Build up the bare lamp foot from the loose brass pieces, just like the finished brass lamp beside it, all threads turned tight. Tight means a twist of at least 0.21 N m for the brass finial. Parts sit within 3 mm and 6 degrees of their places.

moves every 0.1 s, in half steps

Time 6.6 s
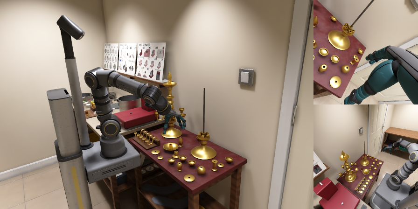C518 R513603477500600500588500548080t513490603i518589604m503590605e425542500

R503500501
R501496502
R500484500e500484500
R500468500e500466500
R502450499e500450500
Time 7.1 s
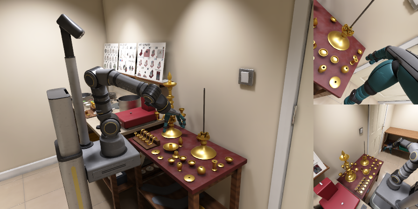C518 R513600477500600500588500548080t513490603i518589604m503590605e425539500

R503440501e500448500
R503438501e497450499
R503444501e500452500
R503452501e500452500
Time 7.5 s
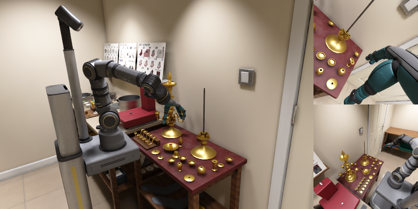C518 R513589477500600500588500548080t513490603i518589604m503590605e425530500

R502452499e500452500
R500452500e500452500
R500450500e500452500
R501452502e500452500
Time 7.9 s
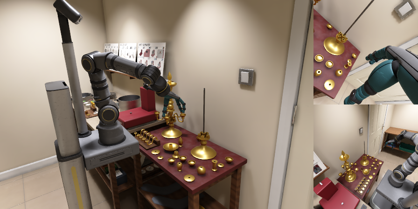C518 R513582477500600500588500548080t513490603i518589604m503590605e425522500

R503460501e502452499
R503474501e504458500
hold
hold
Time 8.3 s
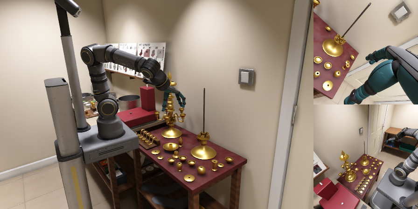C518 R513575477500600500588500548080t513490603i518589604m503590605e425514500

hold
hold
hold
B500499500
B500491503
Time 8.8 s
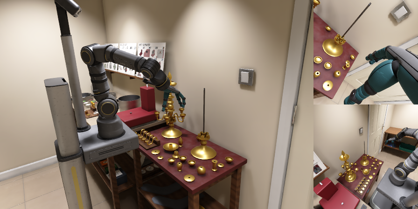C518 R513575477500600500588500548080t513490603i518589604m503590605e425514500

B500477507
B499462512
B499450515
B499443518
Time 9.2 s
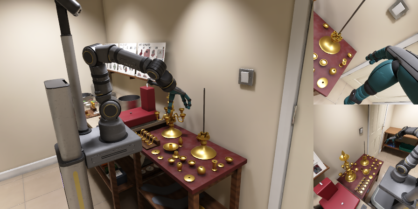C518 R520575468500600500586500550080t513490603i518589604m503590605e432514488

B500442518
B500447516
B500458513
B499473509
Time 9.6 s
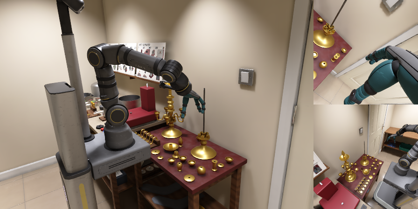C518 R532575453500600500584500554080t513490603i518589604m503590605e442514470

hold
hold
hold
hold
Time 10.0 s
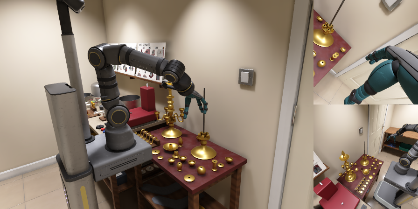C518 R533575452500600500584500555080t513490603i518589604m503590605e444514468

hold
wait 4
Ri501500500m501500500
Ri502500500
Rm502500500
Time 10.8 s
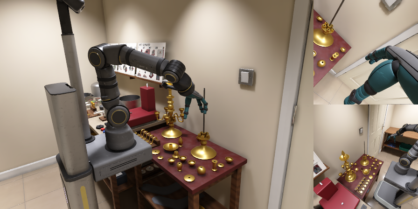C518 R533575452500600500584500555080t513490603i519589604m505590605e444514468

hold
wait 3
R495508515500494500500t500503501i500494501m500496500
R485516534500484500500t500509501i500488501m500491500
R472528563503472501500t500511501i500486501m500488500
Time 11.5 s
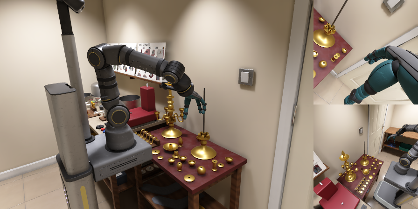C518 R532577454500600500582500558078t513493604i520582605m505586605e442514467

R461538583503460501500t500512500i500489500m500488500
R453548602504452502500t500511500i500489500m500488500
R447554612503446501500t500511500i500490500m500488500
R446556617504442502500t500513500i500489500m500488500
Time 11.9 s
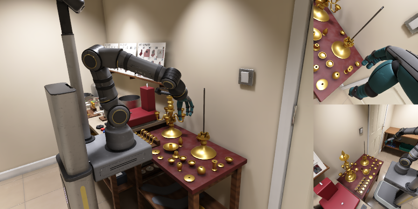C518 R524584471499600502563499578049t513507605i520568606m505570605e438516465

R443556617504440502500t500511500i500488500m500488500
R443556617504440502500t500510500i500489500m500488500
R443556617504442502500t500510500i500494500m500495500
R444556618504442502500t500504500i500496500m500495500
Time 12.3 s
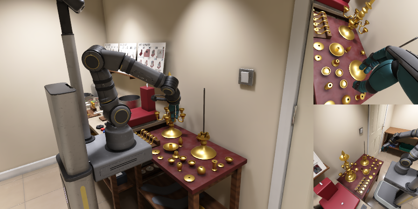C518 R514595492498600503530498595023t513520605i520555606m505557605e439516463

R444556618504444502500t500504500m500497500
R444556618505446501500t500503499i500497499m500497499
R444556618505450501500t501513497i499494498m500494498
R446556617505456501500t500502499i500499499m500499499
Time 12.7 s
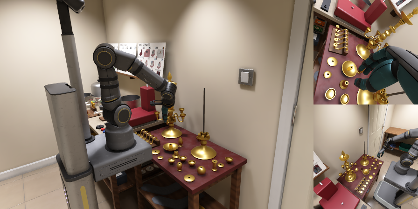C518 R503605513496600504497496600013t513526604i519551605m505553605e448514468

R446556617503460501500t500499501i501502501m500501501
R444556618503464501500i501504501
R444556618503468501500
R444556618503474501500t500499500
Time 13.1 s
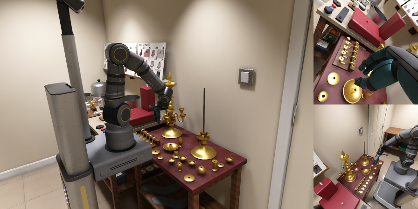C518 R493615535494600503473495596015t513525605i520553605m505554605e458514482

R444556618503478501500
R444556618503482501500
R444556618503484501500
R444556618503486501500
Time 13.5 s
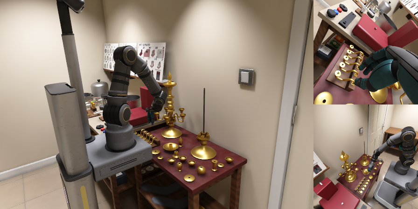C518 R483625556493600503461495592016t513525604i520554605m505554606e463519499

R444556618503486501500
R444556618503486501500
R444556618503486501500
R442556619503488501500e494568585
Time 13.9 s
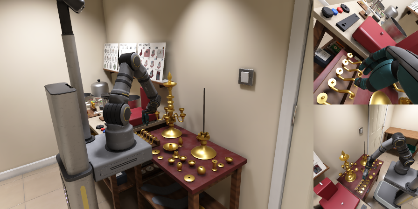C518 R473636577492600502453494588016t513525604i520554605m505554606e465528515

R444556618503488501500e490574582
R447556612503488501500e486578575
R455556598503490501500
R471556565503494501500
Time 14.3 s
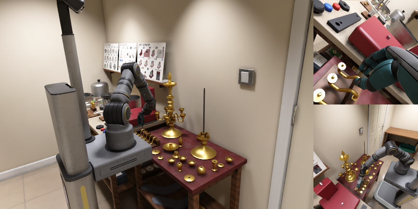C518 R463646597492600502446494584016t513525604i520554605m505554606e463541529

R484550537
R496532514
hold
hold
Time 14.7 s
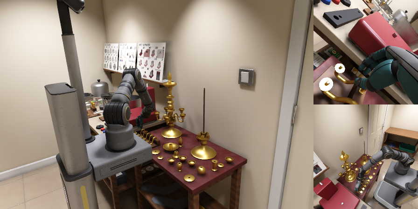C518 R461653601492600502445493583016t513525604i520554605m505554606e463548533

hold
hold
hold
R503498498500498500500
hold
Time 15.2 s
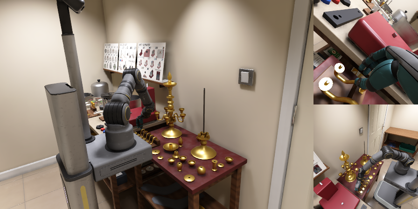C518 R461653601492600503444493583016t513525604i520554605m505554606e463548533

hold
hold
R502512499
R503526501502500499500
R503542501
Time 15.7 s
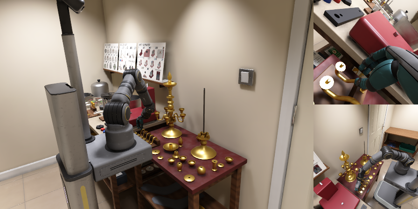C518 R461655601492600503444493583016t513525604i520554605m505554606e464550533

R503546501
R501544497
R502534499
hold
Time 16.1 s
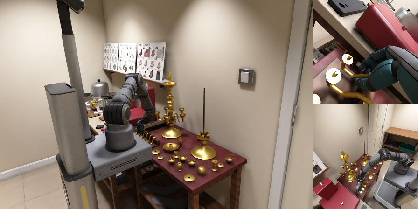C518 R461663601492600503444493583016t513525604i520554605m505554606e466555536

R502506499
hold
hold
hold
Rt500505500i500495500m500494500
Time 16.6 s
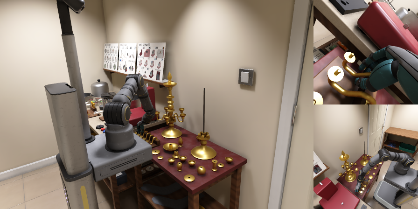C518 R461664602492600503444493583016t513525604i520554605m505554606e466556536

R499498498
Rt500505500i500495500
Rt500502499i499498499m500498499
Rt500506498i499497499m500497498
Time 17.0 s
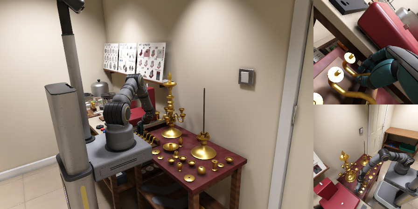C518 R461664602492600503444493583006t513530604i520548605m505548606e466556536

Rt501509497i499496499m500495498
Rt501507498i500497499m500496498
Rt500502500i500499500m500497499
Rt500503499
Rt500504499
Rt500505498i500498499m499496498
Rm499495498
hold
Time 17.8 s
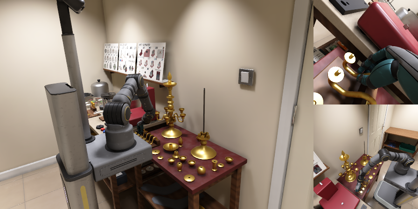C518 R461664601492600503444493583001t513532603i520545604m505547605e466556536

hold
R501490497
R501482497
R501470497
R501466497
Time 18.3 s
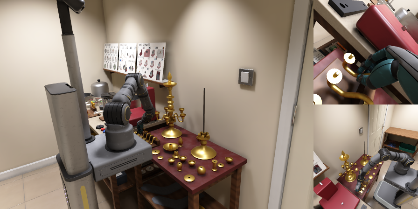C518 R461661601492600503444493583001t513532603i520545604m505547605e466554535

R502474499t500506498
Rt500507498
Rm500495498
Rt500507498i499498500
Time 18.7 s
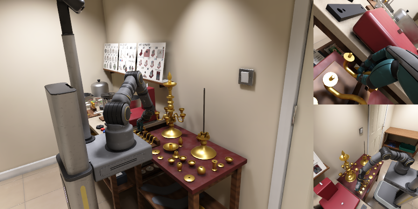C518 R461658601492600503444493583000t514533603i520545604m505547605e465552534

hold
R501494497m500494497
R501478497t499508497
R503458498e487472489
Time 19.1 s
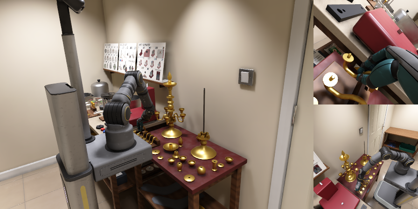C518 R461657601492600503444493583000t514533604i519545605m506547605e465551534

R520430495500504500500e485454479
R542410492499510503500
R574402484499520503500
R601406478499526503500
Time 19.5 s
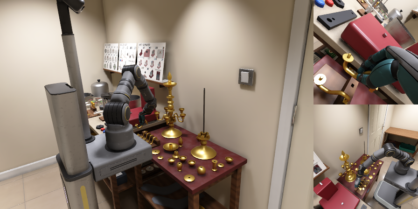C518 R467643600492600504449492586000t514533604i519545605m506547605e464542529

R615412475499530503500
R619414474500532504500
R621416473500532504500
R621414473499532503500
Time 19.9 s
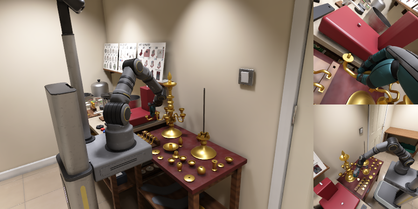C518 R488628596490599506467491594000t514533604i519545605m506547605e467534521

R622416471499534503500
R624420470501538502500e511482475
R624432462502546503500e509484476
R627442456505556504500e509484476
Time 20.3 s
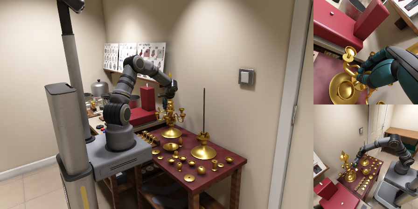C518 R510613590490599508490491599000t514533604i519545605m506547605e469530516

R623460449506568503500
R615476447508576502500
R600494446510580501500
R587504447510582501500
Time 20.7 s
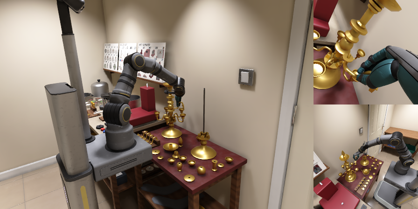C518 R531608581494598517534486593000t514533604i519545605m506547605e471527511

R575512449510584501500
R566516455509582499500
R560522456509582499500e488500507
R555526456507582500500e478512529
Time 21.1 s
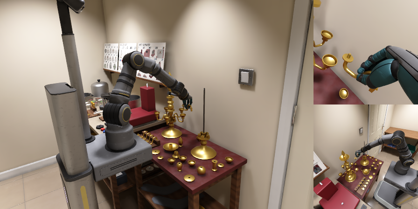C518 R544610573504597524575481564000t514533604i519545605m506547605e470526509

R549530457508584502500t498507498e462526554
R548530458508582502500e455540570
R547528461509582499500e457550574
R549526460508582498500e473552564
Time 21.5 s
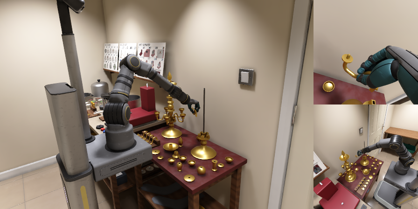C518 R553616565515596525597481518000t513533604i519545605m506547605e464531520

R549530460509584499500e494550550
R550532459509582499500e522546534
R554534457509582499500e545544522
R557534455509582499500e564546514
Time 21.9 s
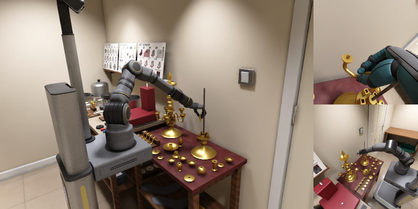C518 R563621558527594520592481467000t513533604i519545605m506547605e466539526

R559540454509580499500e577554506
R555546456509574499500e584560497
R543550466507554500500e571556495
R525548479504532500500e546544499
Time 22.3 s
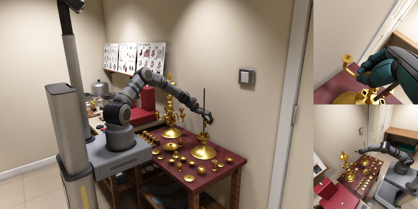C518 R573629550534594511568484428000t513533604i519545605m506547605e480549526

R510532489
hold
hold
hold
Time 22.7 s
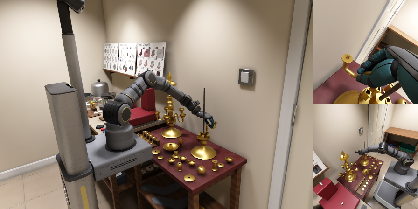C518 R574633548534593510564484425000t513533604i519545605m506547605e483553527

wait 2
R501504497509502499500
R502508496518504499500
R502506496518504499500
R501502497
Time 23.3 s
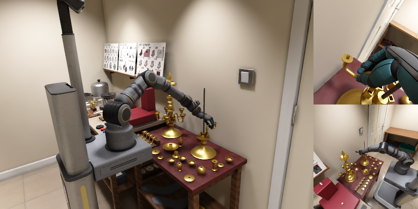C518 R574634548535592516562490423000t513533604i519545605m506547605e483552526

R499502498
hold
R502508499
R502510499
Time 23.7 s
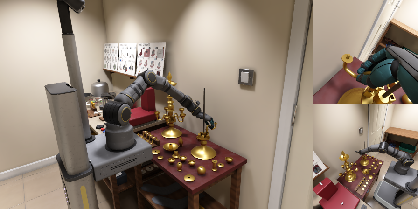C518 R574635548535592517562490422000t513533604i519545605m506547605e483552526

R502510499
hold
Rt499509497
hold
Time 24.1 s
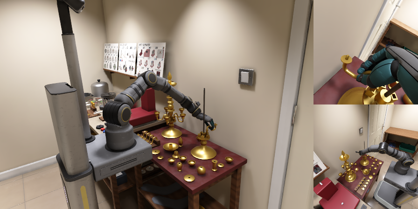C518 R574636548535592517562490422000t513533604i519545605m506547605e484553526

hold
R499506498
R499514498
R499520498
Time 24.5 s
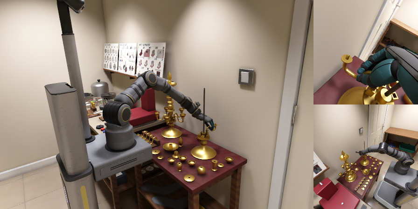C518 R574637548535592517562491422000t513533604i519545605m506547605e484553527

R501520497
R501514497
hold
hold
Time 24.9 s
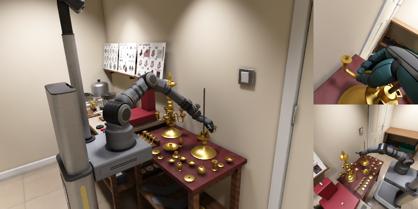C518 R574640548535592517562490422000t513533604i519545605m506547605e484555527

hold
Rt499504499i500499500m500497499
Rt500499500i500499500m500499500
Ri500501500m500501500
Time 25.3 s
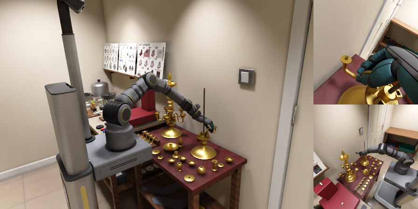C518 R574640548535592517562490422002t513532604i520545605m506547605e484555527

Rt500499500i500502500m500502500
Rt500498500i500503500m500503500
Rt500497500i500503500m500503500
Rt500495500i500506500m500505500
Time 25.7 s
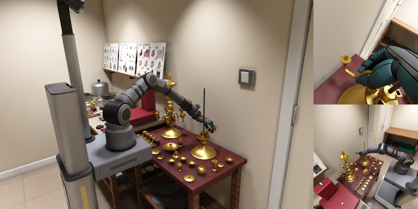C518 R574640548535592517562490422008t513529604i520549605m506551605e484555527

hold
Rt500497500
hold
Rt500499500
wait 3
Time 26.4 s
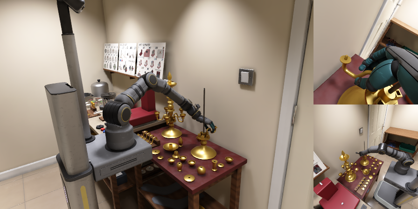C518 R574640548535592517562490422015t513526604i520553605m506554605e484555527

Re508498493
Re516492484
Re521492481
hold
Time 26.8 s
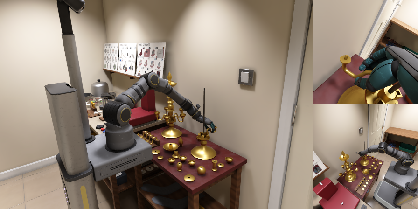C518 R574640548535592517562490422015t513526604i520553605m506554605e486554525

hold
hold
R506482503
R509462508500498500500
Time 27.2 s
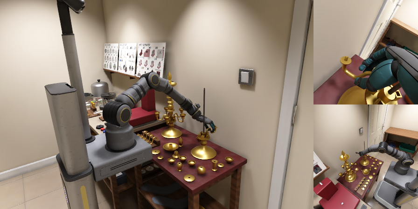C518 R575639549535592517562490422015t513526604i520553605m506554605e487554524

R510434517500492500500
R500422523499484498500
R469432534496462498500
R433456544494438497500
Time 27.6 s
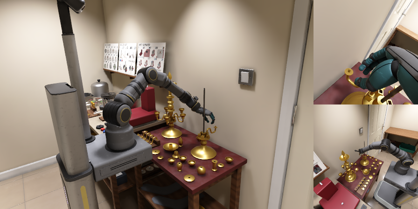C518 R573627554534592521573489433015t513526604i520553605m506554605e484546521

R410474548494422497500
R409482546495420499500
R423488538495430499500e435458496
R438490532496442500500e442476504
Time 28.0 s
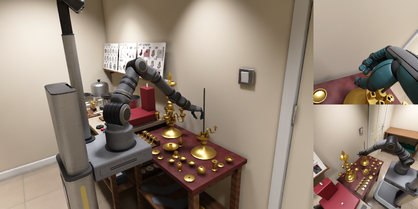C518 R557624562523592531595485474015t513526604i520553605m506554605e472535519

R446492527496448500500e458482499
R447494524496448500500e495472471
R445494525495444499500e529462442
R444488531495438499500e548462423
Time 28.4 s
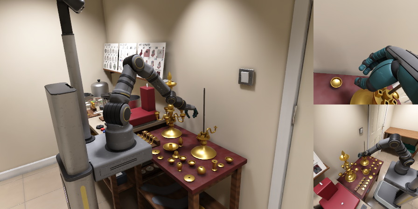C518 R547623567512593533599485507015t513526604i520553605m506554605e469530516

R434484538495428499500
R427482542495422499500
R422482545496418498500
R422482545496416498500
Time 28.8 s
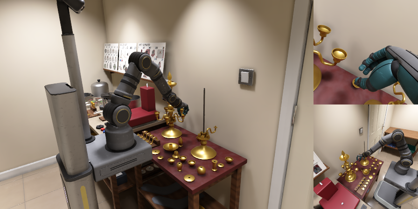C518 R534621574499595532588485546015t513526604i520553605m506554605e478526502

R420488545496416498500
R417492544495416496500
R410498541496418498500
R407506538498418497500
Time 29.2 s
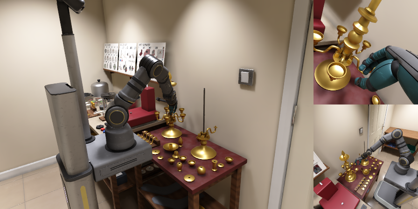C518 R516621582485596522548487587015t513526604i520553605m506554605e491530490

R402516534499418498500
R397528530501416497500
R393544523501418497500
R389560516502418496500
